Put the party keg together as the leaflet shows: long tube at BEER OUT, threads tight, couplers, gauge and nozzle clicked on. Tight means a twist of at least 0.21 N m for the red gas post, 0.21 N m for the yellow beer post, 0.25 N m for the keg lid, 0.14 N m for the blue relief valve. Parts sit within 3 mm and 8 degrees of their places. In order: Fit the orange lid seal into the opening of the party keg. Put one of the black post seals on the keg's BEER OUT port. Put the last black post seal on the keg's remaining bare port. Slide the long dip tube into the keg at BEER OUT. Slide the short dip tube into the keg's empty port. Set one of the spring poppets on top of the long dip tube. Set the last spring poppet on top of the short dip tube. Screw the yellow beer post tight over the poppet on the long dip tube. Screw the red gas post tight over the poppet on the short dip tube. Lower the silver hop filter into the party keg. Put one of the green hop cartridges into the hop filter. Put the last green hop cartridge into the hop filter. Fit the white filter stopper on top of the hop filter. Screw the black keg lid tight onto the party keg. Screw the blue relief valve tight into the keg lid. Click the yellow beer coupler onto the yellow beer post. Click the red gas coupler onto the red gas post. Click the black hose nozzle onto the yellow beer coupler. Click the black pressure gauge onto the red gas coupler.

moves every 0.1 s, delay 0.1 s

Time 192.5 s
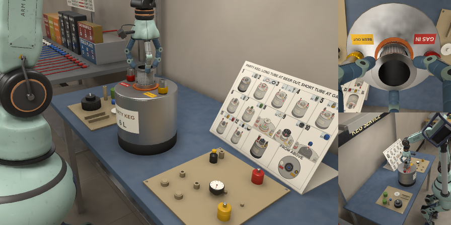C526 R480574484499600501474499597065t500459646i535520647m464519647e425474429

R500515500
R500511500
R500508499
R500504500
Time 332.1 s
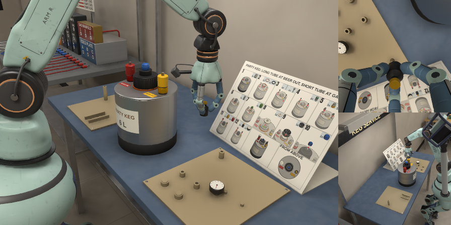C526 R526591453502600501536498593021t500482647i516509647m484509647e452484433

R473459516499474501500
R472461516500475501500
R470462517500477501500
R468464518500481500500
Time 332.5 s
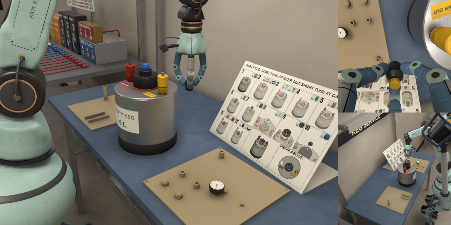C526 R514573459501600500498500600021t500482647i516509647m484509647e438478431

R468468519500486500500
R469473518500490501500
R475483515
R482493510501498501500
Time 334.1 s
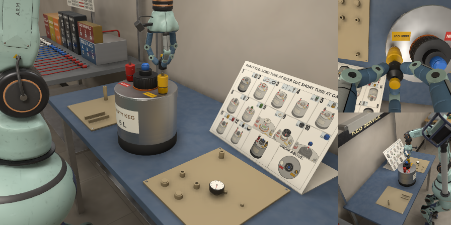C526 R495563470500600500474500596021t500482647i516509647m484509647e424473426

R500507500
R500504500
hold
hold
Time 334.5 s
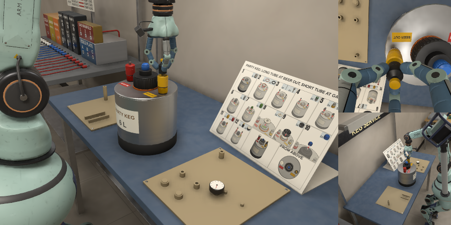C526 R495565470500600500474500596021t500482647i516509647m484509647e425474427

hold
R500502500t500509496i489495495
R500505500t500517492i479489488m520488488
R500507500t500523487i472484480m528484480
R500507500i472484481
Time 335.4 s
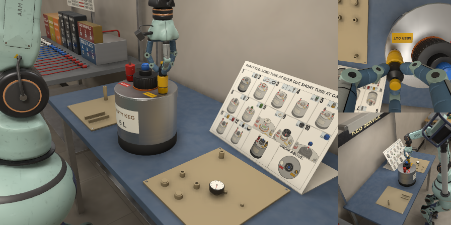C526 R495568469501600501474500596019t500483646i516508646m485509646e425474427

hold
R500503500
R500501500
R500500500
R500498500
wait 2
R500498500t500511495i485492492m515491492
R500497500t500499500i499500500m501500500
Rt500498500i502501500m498501500
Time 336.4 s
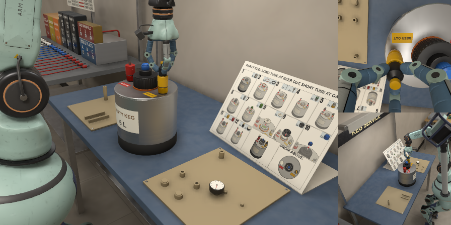C526 R495567470500600500474500596020t500483647i516509647m485509647e425474427

R500497500t500496500i503502500m497502500
R500497500t500491499i508505499m492505499
R500497500t500483499i514509499m486508499
R500493500t500487500i511507500m488506500
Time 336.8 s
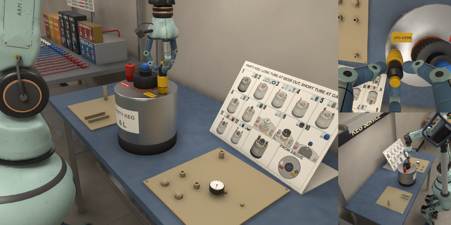C526 R495566470500600501474500596033t500475646i522512647m479513647e425474427

R500487500m493504500
R500478500i502501500
R501472498
R505478491
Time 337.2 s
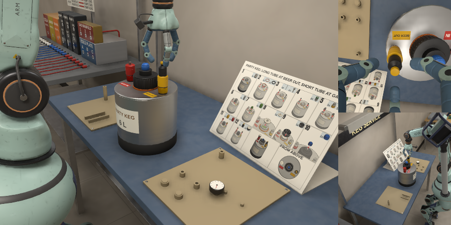C526 R495559469501600501474500596054t500465647i530517647m470518647e423473426

R511490484
R516505475500501500500
R520519469500502500500
R522527466500503500500
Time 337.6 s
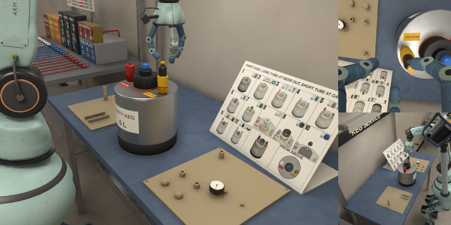C526 R501557461500600501475499597054t500465647i530517647m470518647e423473426

R521531467500505500500
R520534467499507499500
R520536468499508499500
R519537469499508500500
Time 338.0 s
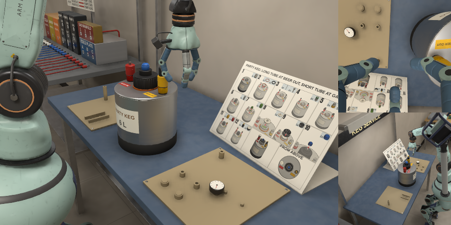C526 R510571446500600501483499598054t500465647i530517647m470518647e430475427

R520538469499509500500
R519538470500510499500
R519539470500510499500
R518539471499509499500
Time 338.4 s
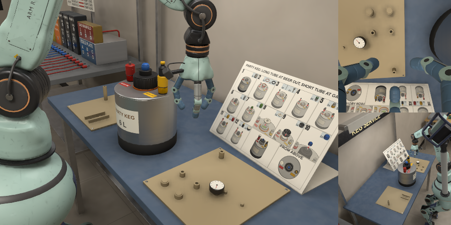C526 R519587433500600501496499600054t500465647i530517647m470518647e443479427

R518540471499509499500
R518540471499508499500
R518540472499507500500
R517541472500506500500
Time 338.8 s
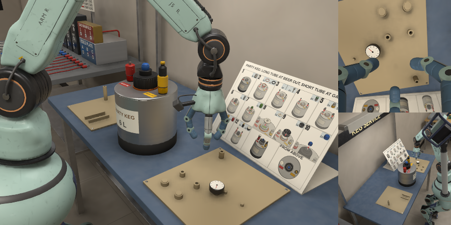C526 R527605420500600501509499600054t500465647i530517647m470518647e458486425

R516539475500504499500
R513536479499503499500
R510530484
R506521492
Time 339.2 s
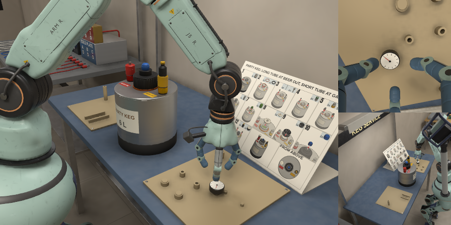C526 R534621410500600501515500599054t500465647i530517647m470518647e472496420

R501513498500500499500
R500506500
hold
hold
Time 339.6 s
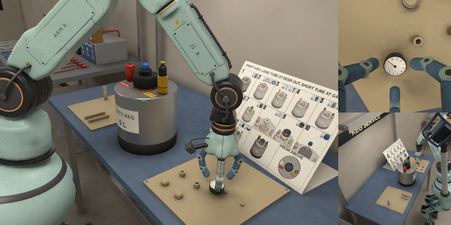C526 R535626409501600501515499599054t500465647i530517647m470518647e476500419

R499504500500504500500
R499508500500507500500
R499512500500506500500
R499513500500503500500
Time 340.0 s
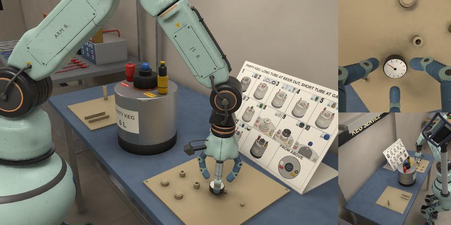C526 R534628409501600501521499598054t500465647i530517647m470518647e477501419

R500512500
R500509500
hold
hold
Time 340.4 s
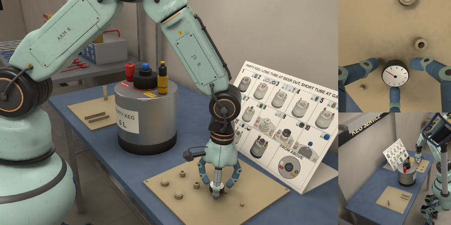C526 R534633408501600501523499597054t500465647i530517647m470518647e479503419

R500500500
hold
Rt500510500i491495500m509494500
Rt500511500
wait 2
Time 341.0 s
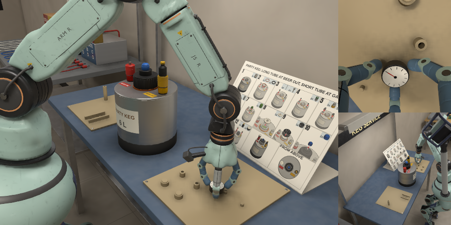C526 R534633409501600501523499597041t500472647i525514647m475514647e479503419

Rt500504499i495497499m505498499
Rt500505499i492496499m507496498
Rt500506499i490495498m508495498
Rt500508498i489494497m510495497
Rt500508497i488493495m511494496
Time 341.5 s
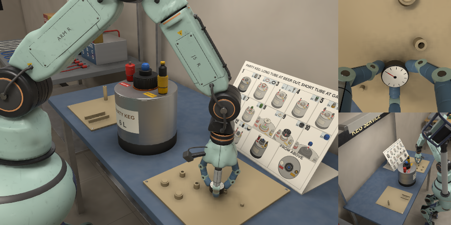C526 R534633409501600501523499597036t500474647i523513648m477513648e479503419

Rt500509496i487492494m512493495
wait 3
R500494500
R500485500
R499470501
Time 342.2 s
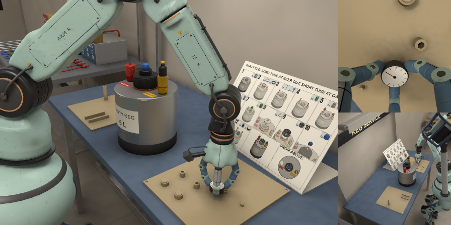C526 R534632409501600501523499597036t500474647i522513647m477513647e479503419

R498459502
R497451505
R495449508
R493447511500498501500
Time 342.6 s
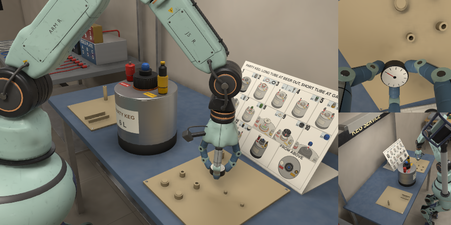C526 R533616410501600501523499597036t500474647i522513647m477513647e470494420

R490449513500497501500
R488451517500496500500
R486453520500495500500
R483456523500494501500
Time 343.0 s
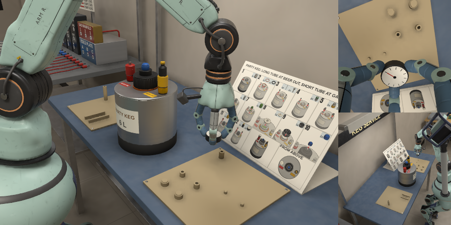C526 R529593415501600500519499598036t500474647i522513647m477513647e455484423

R481458526500494501500
R479460529501494501500
R477462532501493501500
R476466534500492501500
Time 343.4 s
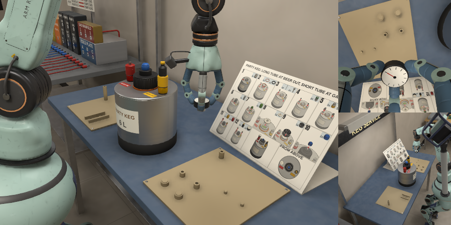C526 R520574426501600500511500599036t500474647i522513647m477513647e440477426

R475469535500492500500
R473472537501492500500
R472475538501492501500
R471478540500492501500
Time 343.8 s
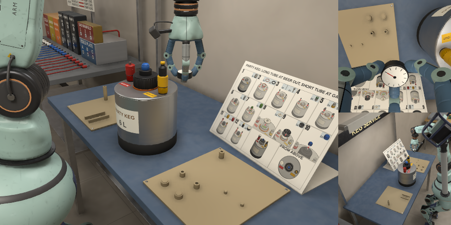C526 R509560442502600500499500600036t500474647i522513647m477513647e426474426

R471481540500492501500
R470484541501493501500
R469487542501493501500
R469490544501493501500
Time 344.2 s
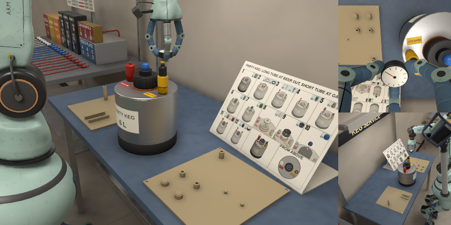C526 R496551459501600500488500599036t500474647i522513647m477513647e417472423

R469492543501494501500
R469496544501495501500
R468499544501495501500
R468504543500496501500
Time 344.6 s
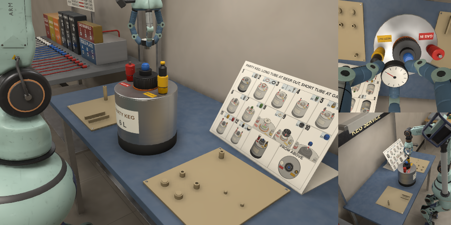C526 R482547478501600500479500598036t500474647i522513647m477513647e416472421

R469509543500497501500
R474515537
R480520528
R488520516
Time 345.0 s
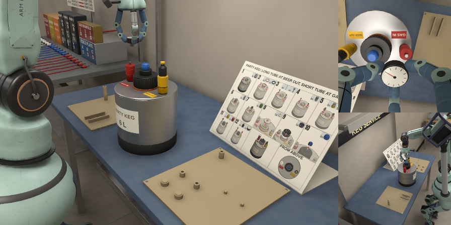C526 R468550495501600499474501597036t500474647i522513647m477513647e421473424

R495518507
R499510502501500500500
R500503500
hold
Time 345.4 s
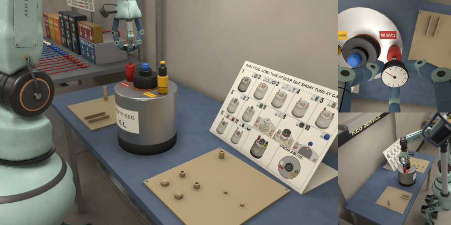C526 R465557499500600500474500597036t500474647i522513647m477513647e422473426

hold
R500507500
R500513500
R500515500
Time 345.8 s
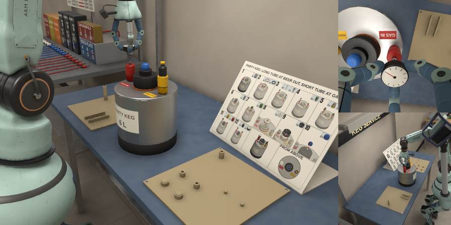C526 R465559499501600500474500597036t500474647i522513647m477513647e422473426

R500515499
R500513499
R500509500
R500505500
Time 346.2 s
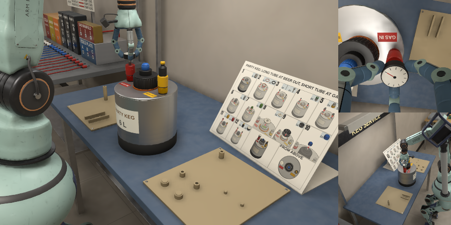C526 R465565499500600500474500597036t500474647i522513647m477513647e424474428

hold
hold
hold
R500502500t500508497i488493495
R500504500t500516493i478488489m522488489
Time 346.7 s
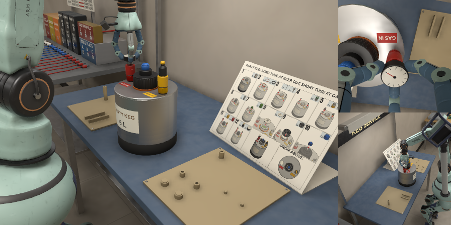C526 R465566499500600500474500597036t500474647i522513647m477513647e424474428

R500505500t500523489i470483482m529484482
R500505500
hold
Ri471484483m528484484
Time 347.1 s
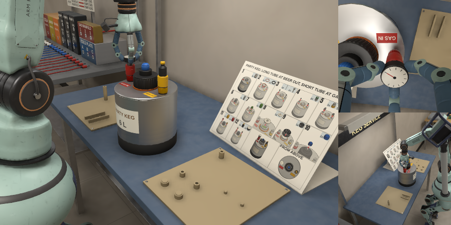C526 R465567499501600501474500597034t500475646i522512647m478512646e424474429

hold
hold
R500501500
R500499500
R500499500
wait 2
Rt500512495i485491493m515492493
R500498500t500499500i499500500m501500500
Rt500498500i502501500m498501500
R500497500t500496500i503502500m497502500
Rt500491499i509505499m492505499
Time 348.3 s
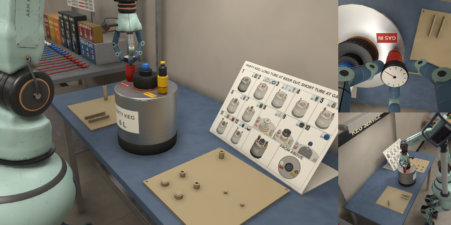C526 R465567499500600500474500597038t500473647i524513647m476513647e424474429

R500497500t500486500i512507499m488507499
R500493500t500490500i509505500m491506500
R499488500i505503500m495503500
R498482498i501501500m499501500
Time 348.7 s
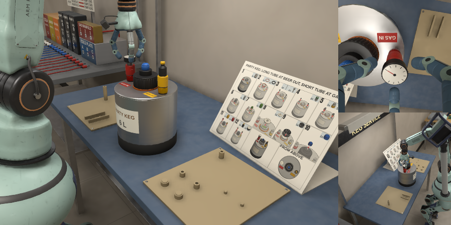C526 R465565499501600500474500597062t500460647i534519647m466519646e423474428

R496475494
R493466489
R490461485
R489462484
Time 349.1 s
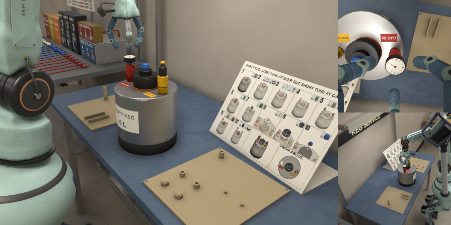C526 R463551495501600501474500597064t500460647i535520647m465520647e419472420

R489468485
R492478488
R495489492
R497500496
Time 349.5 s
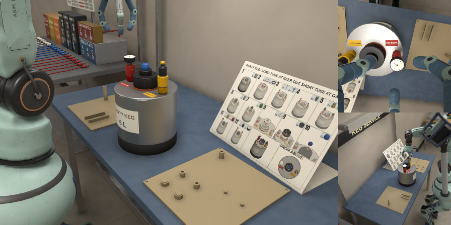C526 R459540490501600501474499597064t500460647i535520647m465520647e415472414

R499507499
R500506500
hold
hold
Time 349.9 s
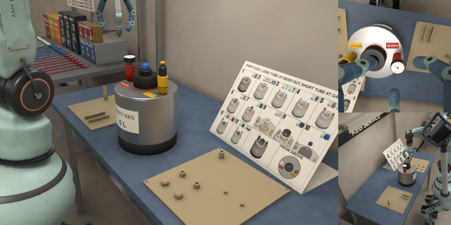C526 R458541489501600500474500597064t500460647i535520647m465520647e415472413

hold
hold
hold
hold
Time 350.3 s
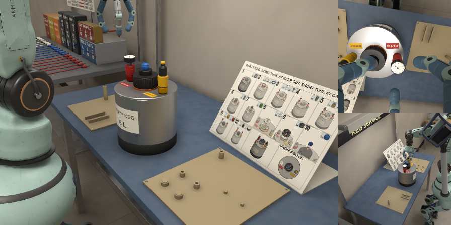C526 R458541489501600500474500597064t500460647i535520647m465520647e415472413

hold
hold
hold
hold
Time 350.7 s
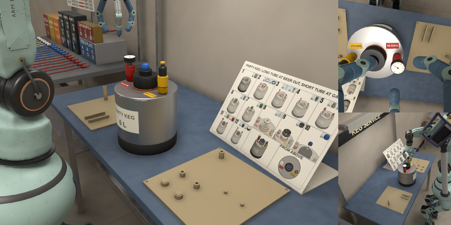C526 R458541489501600500474500597064t500460647i535520647m465520647e415472413

done
